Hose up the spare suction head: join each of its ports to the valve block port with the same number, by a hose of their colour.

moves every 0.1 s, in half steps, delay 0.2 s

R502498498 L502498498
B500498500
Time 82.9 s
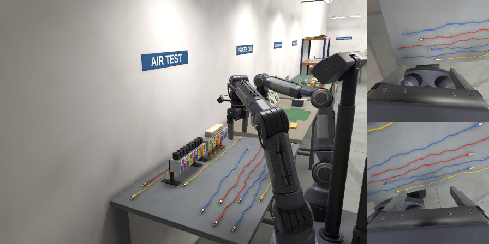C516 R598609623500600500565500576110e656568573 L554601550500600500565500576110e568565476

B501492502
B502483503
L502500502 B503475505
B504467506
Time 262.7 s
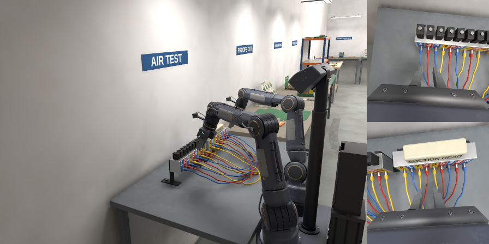C516 R567630679467592520552500585024e634580605 L513630590466592521551500586024e570578509

L502500498
hold
hold
hold
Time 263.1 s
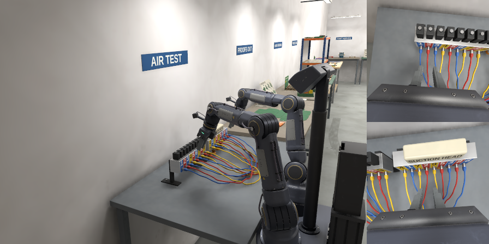C516 R567630679467592520552500585024e634580605 L513630590466592521551500586024e570578509

hold
hold
hold
hold
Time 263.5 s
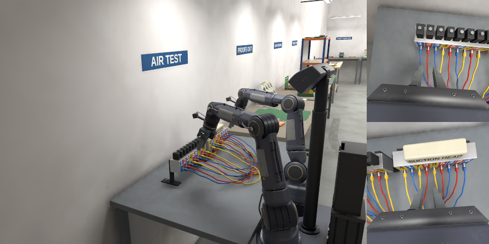C516 R567630679467592520552500585024e634580605 L513630590466592521551500586024e570578509

done
